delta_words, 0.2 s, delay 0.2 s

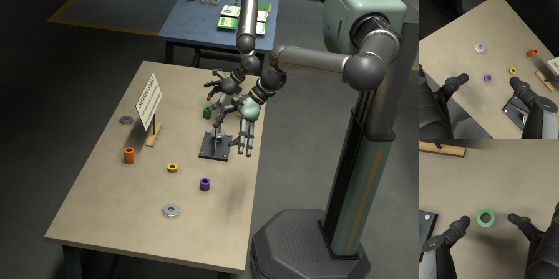R 86 1148 1853, -62 79 -5, -10 -2 99, 64, tips 0 -42 145, 23 102 130, 0 40 147, -23 102 130. L 115 952 1360, -58 80 -17, -52 -20 83, 70, tips 0 45 145, 23 -102 129, 0 -43 146, -23 -102 129. Base. Camera 2065, 4 58 81, 100 -7 0

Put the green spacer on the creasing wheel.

R left 2 down 22 near 6 close 10t500505500i500500500m500495500r500500500 L open 1t500500500i500501500m500500500r500501500 B500500500
